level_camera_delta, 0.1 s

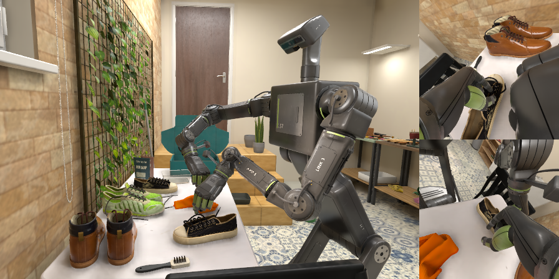R -27 342 1001, 0 100 0, 59 0 -81, 11, tips 15 29 125, 15 66 126, 7 44 74, -10 40 66, -21 39 60. L -32 375 888, -23 96 17, 59 0 81, 2, tips 15 -34 124, 16 -59 125, 6 -43 74, -10 -40 66, -21 -39 60. Base. Camera 467, 0 13 99, 100 -2 0

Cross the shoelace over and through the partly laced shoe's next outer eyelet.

R500500500500500500547t500463500i499537499m500500500r500500500l500500500 L500500500500500500501t500500500i500499500m500500500r500500500l501500500 B500500500
